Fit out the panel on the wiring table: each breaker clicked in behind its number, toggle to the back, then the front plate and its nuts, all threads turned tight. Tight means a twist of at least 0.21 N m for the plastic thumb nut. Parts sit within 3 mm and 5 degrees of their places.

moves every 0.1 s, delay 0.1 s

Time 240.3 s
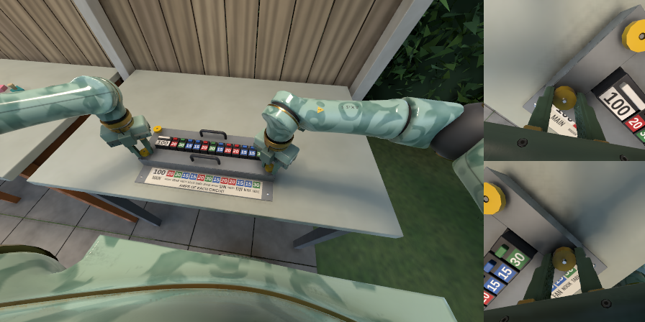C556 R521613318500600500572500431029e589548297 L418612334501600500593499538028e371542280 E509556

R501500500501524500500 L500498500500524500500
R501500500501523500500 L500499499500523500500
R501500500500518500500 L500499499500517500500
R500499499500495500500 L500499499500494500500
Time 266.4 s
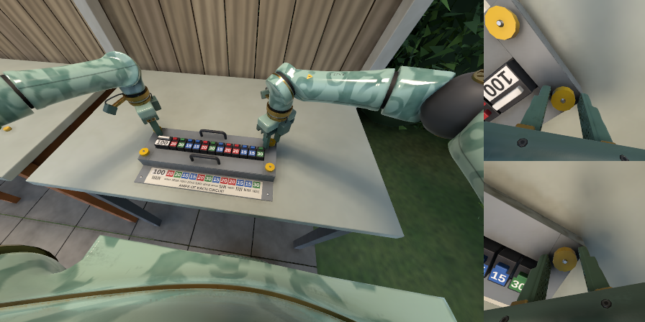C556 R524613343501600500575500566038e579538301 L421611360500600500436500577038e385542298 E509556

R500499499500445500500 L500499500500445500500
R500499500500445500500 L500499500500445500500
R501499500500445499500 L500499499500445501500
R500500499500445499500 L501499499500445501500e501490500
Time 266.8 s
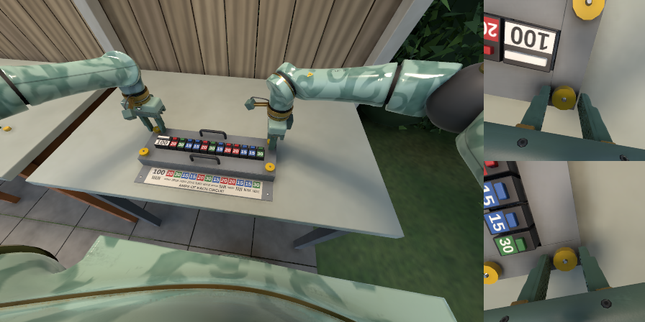C556 R524612343500600500500500600038e579535301 L421611360500600500400500503038e385540299 E509556

R500500499500445500500 L500500499500445500500
R500499500500445500500 L500499500501445500500
R500499500500446499500 L500500499501445501500
R500499499500453499484 L500500499500453501484
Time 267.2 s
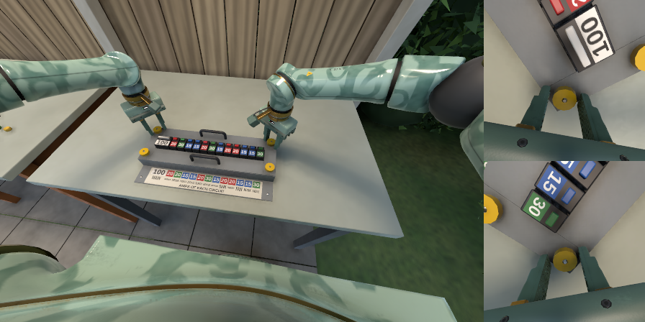C556 R524613344500600500426500567038e578533301 L421611360500600500431500428038e386537299 E509556

R500500499500491500500 L500499500500491500500
R500500499500533500500 L500499500500533499500
R500500499500552501500 L500499500500552499500
R500500499500555501493 L500499500500555499500e499504499
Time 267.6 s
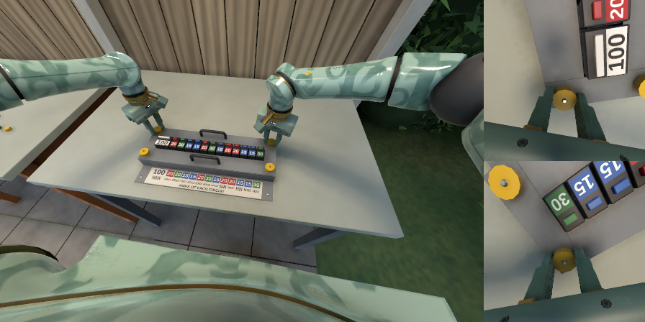C556 R524613343501600500417500555028e578532301 L421611360500600500442500418028e386537299 E509556

R501500499500555501504 L500499500500555499492
R501500499500555501500 L500499500500555499500
R501500499500555501500 L500499500500555499500
R501500499500555501500 L500499499500555499500
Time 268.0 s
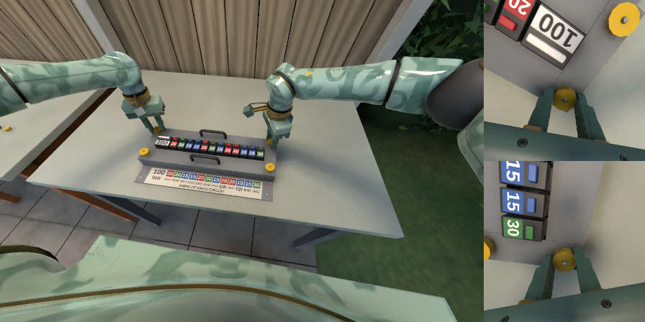C557 R524613343500600500485500599027e578535301 L421611360500600499401500489028e386539299 E509556

R501500498500555500500e504510499 L499499500501555499500
R501500498500555500500 L499498500500555499500
R501500498500556501500 L499498500500555499500e499503499
R501500498500555501500 L499498500500555499500
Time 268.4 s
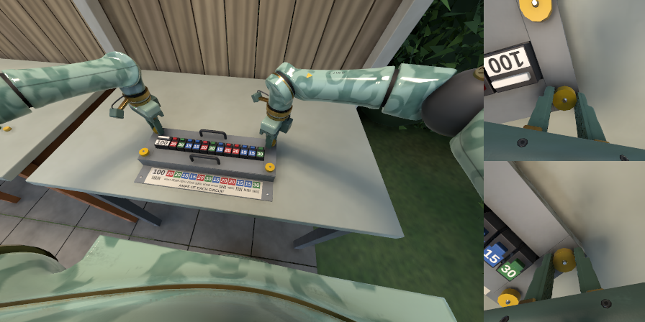C557 R524612344500600500563500577027e579538301 L421611360500600500425500566028e385542298 E509556

R501500497500555500500 L499498500500555499500
R501500497499555500500 L499498500500555499500
R500500497500556501500 L499498500500556499500
R500500497500555501500 L499498500500555499500
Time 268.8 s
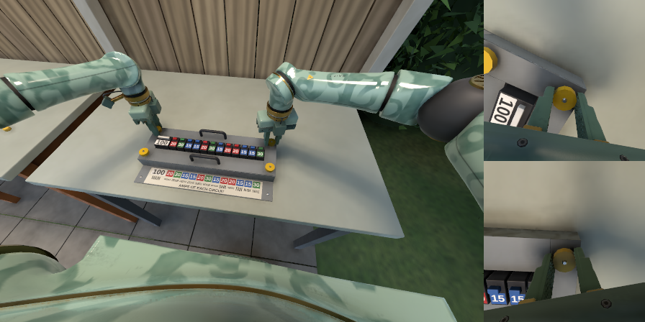C557 R524612344501600500600499504027e580541300 L422611360500600500499500600028e385544298 E509556

R500500497499555501500 L499498501500555500500e500502499
R499500497499555501500 L499498501500555500500
R499500497499555501500 L499498501500554500500
R499500497500555501500 L499498501500555499500
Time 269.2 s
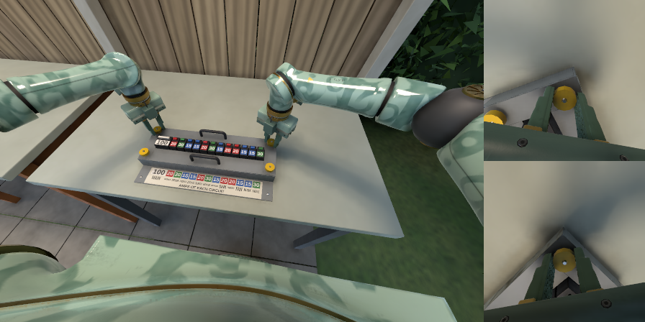C556 R525613344501600500570500429027e580545300 L421611360500600500574500568028e385546298 E509556

R499500497500554501500 L499498501500555499500
R499500497500555502500 L499498501500555499500
R499500498500555502500 L499498501501555499504e500502500
R499500498500551501500 L500498501501551499500
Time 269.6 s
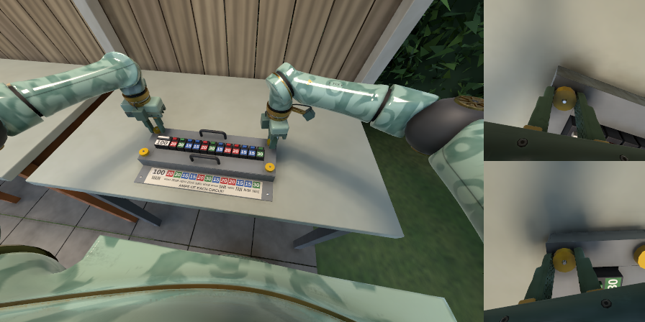C557 R525613344501600500494500400027e581549299 L421611360500600499600500491028e385549297 E509556

R499500498500532500500 L500498500501532500500
L499498500
L499498500500501500504
hold
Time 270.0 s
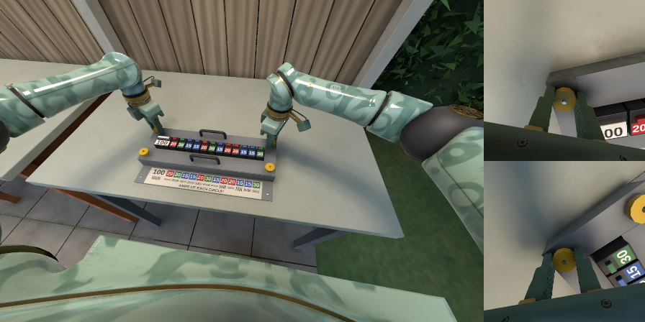C557 R525612344501600500447500415027e581552299 L421611360500600500583500444027e385550297 E509556

hold
hold
L500499499500500500500
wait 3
R499499498500478500511 L499499500500478500511
R499499498500457500500 L499498500500456500500
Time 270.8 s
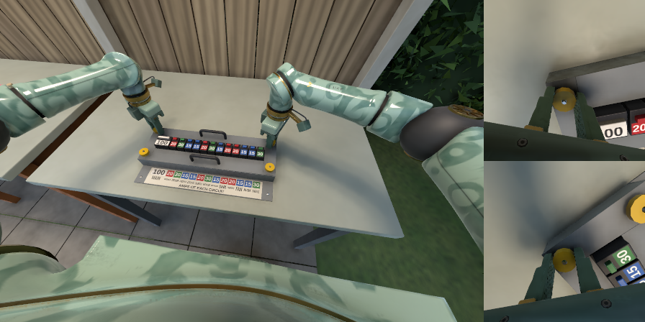C556 R525613344501600500451500413028e581552299 L421611360500600500585500448027e385550297 E509556

R499499500500449500500 L499498500501449501500
R500500500500449500500 L500499499501449501500
R500499500500449500500 L500499499500450500500
R500499500500449500500 L500499499500449500500
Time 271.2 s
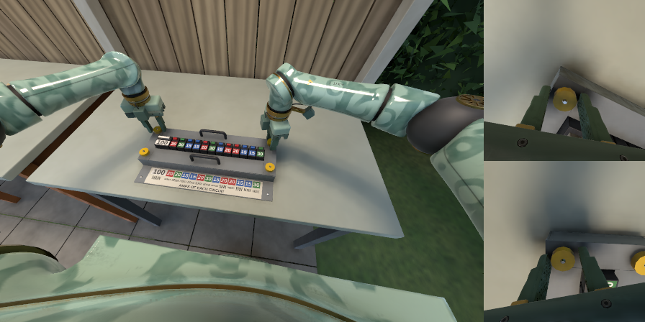C556 R524613343500600500525500403038e581548300 L421611360500600500598500522038e385548297 E509556

R500499500500449500500 L500499500500449501500e501492502
R500499499500449500500 L501500500500449501500
R501499500500450500500 L501499499500450501500
R500500500500450500500 L500499499500450500500
